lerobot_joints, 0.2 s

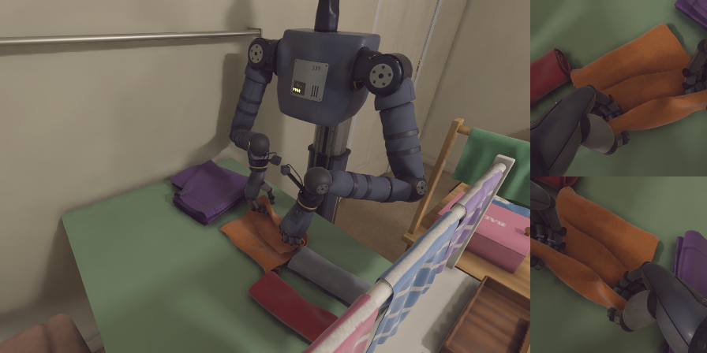R joints 9 17 -52 118 14 -96 75, 308 8 848, -42 31 -85, 87 -14 -48, 21, tips 15 29 124, 21 65 125, 4 64 125, -12 64 122, -28 66 110. L joints 3 29 -27 118 34 -91 35, 348 144 847, -50 -17 -85, -87 14 48, 20, tips 14 -29 124, 21 -64 125, 4 -64 125, -13 -63 121, -27 -64 109. Torso joints 789. Base. Camera 909 486 1441, -66 -54 -53, -65 76 3
{"right_j1.pos": 9.4, "right_j2.pos": 16.7, "right_j3.pos": -52.4, "right_j4.pos": 118.1, "right_j5.pos": 14.5, "right_j6.pos": -95.8, "right_j7.pos": 74.7, "right_grip.pos": 22, "right_thumb_x.pos": 14.8, "right_thumb_y.pos": 28.5, "right_thumb_z.pos": 124.1, "right_index_x.pos": 21.1, "right_index_y.pos": 64.7, "right_index_z.pos": 125.3, "right_middle_x.pos": 4.1, "right_middle_y.pos": 64.2, "right_middle_z.pos": 125.1, "right_ring_x.pos": -12.4, "right_ring_y.pos": 63.9, "right_ring_z.pos": 122.0, "right_little_x.pos": -28.0, "right_little_y.pos": 65.7, "right_little_z.pos": 109.5, "left_j1.pos": 3.1, "left_j2.pos": 29.0, "left_j3.pos": -26.5, "left_j4.pos": 117.6, "left_j5.pos": 34.1, "left_j6.pos": -91.4, "left_j7.pos": 35.4, "left_grip.pos": 21, "left_thumb_x.pos": 14.4, "left_thumb_y.pos": -28.9, "left_thumb_z.pos": 124.2, "left_index_x.pos": 21.0, "left_index_y.pos": -63.8, "left_index_z.pos": 125.2, "left_middle_x.pos": 4.1, "left_middle_y.pos": -64.2, "left_middle_z.pos": 125.5, "left_ring_x.pos": -12.8, "left_ring_y.pos": -63.4, "left_ring_z.pos": 121.4, "left_little_x.pos": -27.5, "left_little_y.pos": -64.2, "left_little_z.pos": 109.4, "t1.pos": 788.8, "forward.pos": 0.0, "left.pos": 0.0, "turn_left.pos": 0.0}

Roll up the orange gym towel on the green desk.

{"right_j1.pos": 8.9, "right_j2.pos": 16.8, "right_j3.pos": -52.9, "right_j4.pos": 119.0, "right_j5.pos": 13.6, "right_j6.pos": -95.9, "right_j7.pos": 75.1, "right_grip.pos": 30, "right_thumb_x.pos": 14.9, "right_thumb_y.pos": 25.3, "right_thumb_z.pos": 124.0, "right_index_x.pos": 21.2, "right_index_y.pos": 69.2, "right_index_z.pos": 125.1, "right_middle_x.pos": 4.0, "right_middle_y.pos": 68.9, "right_middle_z.pos": 125.0, "right_ring_x.pos": -12.4, "right_ring_y.pos": 69.4, "right_ring_z.pos": 122.0, "right_little_x.pos": -28.0, "right_little_y.pos": 71.4, "right_little_z.pos": 109.5, "left_j1.pos": 2.6, "left_j2.pos": 29.3, "left_j3.pos": -26.5, "left_j4.pos": 118.7, "left_j5.pos": 33.6, "left_j6.pos": -91.5, "left_j7.pos": 35.8, "left_grip.pos": 27, "left_thumb_x.pos": 15.5, "left_thumb_y.pos": -24.9, "left_thumb_z.pos": 124.2, "left_index_x.pos": 21.0, "left_index_y.pos": -68.5, "left_index_z.pos": 125.2, "left_middle_x.pos": 4.1, "left_middle_y.pos": -68.9, "left_middle_z.pos": 125.4, "left_ring_x.pos": -12.8, "left_ring_y.pos": -68.7, "left_ring_z.pos": 121.3, "left_little_x.pos": -27.5, "left_little_y.pos": -70.9, "left_little_z.pos": 109.4, "t1.pos": 788.8, "forward.pos": 0.0, "left.pos": 0.0, "turn_left.pos": 0.0}
